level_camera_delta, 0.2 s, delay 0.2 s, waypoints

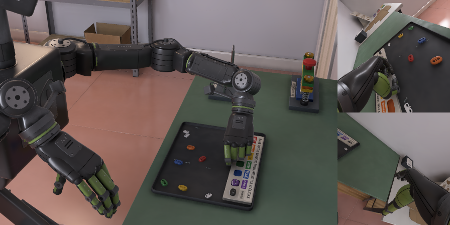R -152 578 657, 0 100 0, 94 0 -33, 96, tips 15 -12 123, 21 106 124, 4 106 125, -13 107 122, -28 104 102. L 175 787 1043, 0 100 -2, 27 2 96, 9, tips 18 -29 107, 18 -65 108, 6 -43 72, -9 -41 62, -21 -40 56. Base. Camera 789, 0 52 86, 100 0 0

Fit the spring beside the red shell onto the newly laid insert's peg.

R500500500500500500500 L499489500500500500499t500500500i500500501m500500502r499500503l501500502 B500500500
